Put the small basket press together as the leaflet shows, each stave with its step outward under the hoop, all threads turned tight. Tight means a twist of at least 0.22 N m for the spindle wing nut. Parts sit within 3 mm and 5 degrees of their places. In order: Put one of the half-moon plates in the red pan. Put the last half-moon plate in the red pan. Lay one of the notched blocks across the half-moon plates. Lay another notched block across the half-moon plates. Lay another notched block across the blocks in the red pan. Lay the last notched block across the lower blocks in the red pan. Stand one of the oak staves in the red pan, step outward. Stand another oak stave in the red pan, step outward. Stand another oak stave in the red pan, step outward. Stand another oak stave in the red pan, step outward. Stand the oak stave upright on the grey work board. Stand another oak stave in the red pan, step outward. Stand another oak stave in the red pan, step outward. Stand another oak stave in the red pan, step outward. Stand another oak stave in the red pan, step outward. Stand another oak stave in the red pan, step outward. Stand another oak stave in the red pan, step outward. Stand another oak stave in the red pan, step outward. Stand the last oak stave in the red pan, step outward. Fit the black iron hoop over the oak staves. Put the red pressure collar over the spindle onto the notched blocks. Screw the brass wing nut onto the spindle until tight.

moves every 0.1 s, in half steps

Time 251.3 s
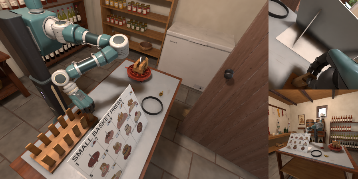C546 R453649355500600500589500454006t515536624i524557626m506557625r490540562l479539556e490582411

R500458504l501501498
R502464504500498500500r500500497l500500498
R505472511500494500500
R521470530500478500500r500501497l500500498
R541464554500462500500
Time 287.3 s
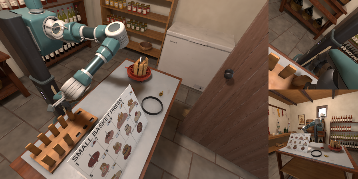C546 R425645353500600500411500546028t515525624i524568625m507569626r490540566l478539559e488566408

hold
hold
R500500504
R499500506
hold
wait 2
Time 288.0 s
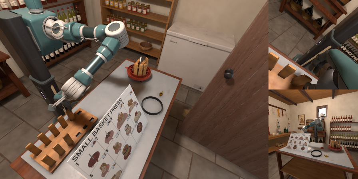C546 R425645353500600500411500546028t515525624i524568625m507569626r490540566l478539559e488566408

R500510504500502500500t500505500i500496500m500494500
R497520506
R498526504i500496500m500494500
R498526504t500504500i500495500m500494500
R500520504t500504500m500494500
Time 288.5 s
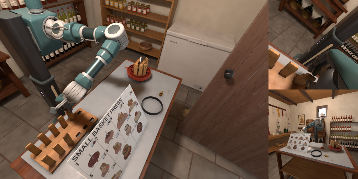C546 R425651354500600500412500547015t515531624i524562625m507560626r490540566l478539559e487568407

R498512502i500495500m500494500
R498506502t500504500i500495500m500494499
Rt500504500i500495500m500494499
Rt500499500i500495500m500499500
Ri500495500
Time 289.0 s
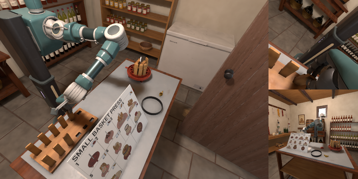C546 R425652354500600500412500547008t515532625i524555626m507556626r490540566l478539559e487568406

Rt500503499i500499500m499498499
R498498502t501510498i499499499m499496498r500500499
R498490502t501515496i499497498m499494497r500500497l501500497
R498478502t501516495i498494497m499492496
R500464502r500500497
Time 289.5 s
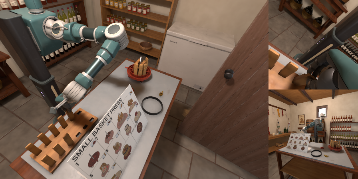C546 R425649354500600500412500547006t515535624i524555625m506555625r490540563l479539557e487567407

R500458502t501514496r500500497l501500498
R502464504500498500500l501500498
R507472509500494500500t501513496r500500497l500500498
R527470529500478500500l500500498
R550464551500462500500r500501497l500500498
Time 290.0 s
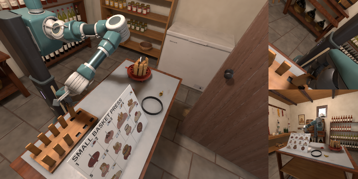C546 R429640357500600500407500537006t515535624i523556625m506555625r490540559l479540554e488561414

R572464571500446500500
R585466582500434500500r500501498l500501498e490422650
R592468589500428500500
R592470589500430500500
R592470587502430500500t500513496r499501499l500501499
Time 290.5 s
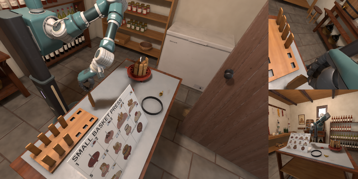C546 R450632378500600500402500483000t515540623i523552624m505551624r490541557l479540552e483540453

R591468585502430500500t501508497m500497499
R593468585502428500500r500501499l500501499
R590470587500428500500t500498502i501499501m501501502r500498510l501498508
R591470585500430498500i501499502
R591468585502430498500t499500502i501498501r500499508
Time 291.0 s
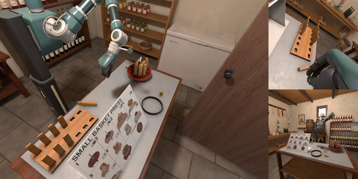C546 R477624403499600499438499422000t515540624i524552626m506551625r490540565l479539558e462533485

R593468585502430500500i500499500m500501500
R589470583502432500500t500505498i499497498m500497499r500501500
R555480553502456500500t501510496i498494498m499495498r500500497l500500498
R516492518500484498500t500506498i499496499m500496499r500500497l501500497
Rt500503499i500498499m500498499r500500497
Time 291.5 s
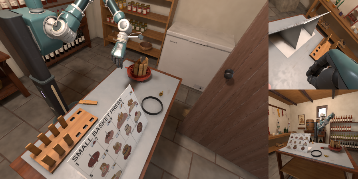C546 R492619418498600499473499404000t515542624i523550625m506550625r490540563l479539557e448529494

R496500496i500498499r500500497l500500498
Rl500501498
R496498502500500500500i499499500
Rt500495501i501509502m499496496r500501499
Rt500480503i500526504m498489481r500500501l500500501
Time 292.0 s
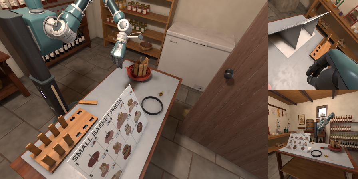C546 R492619418498600499473499404000t516539625i524555626m506548623r490540561l479540555e447529494

R498500498t498461502i496544501m499489464r500500502l500500502
Rt499457499i494541498m501498457r500500504
Rt501468497i495529496m501503473r500500504l500500502
Rt501481496i494515496m501504489r500500502
Rm500502497r500500502l500500502
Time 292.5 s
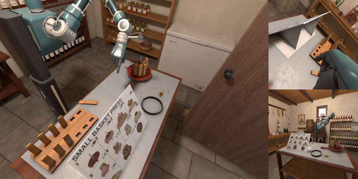C546 R492619417498600499473499404065t515492624i518603625m506542578r490540565l479540557e448530494

Rm500502497
R494500497500502500500t500506501i499496501l500499502
R486504495500512500500t500513501i500490502
R477512492500524500500t500515501i500485502
R463524485500542500500t500512500i500486500
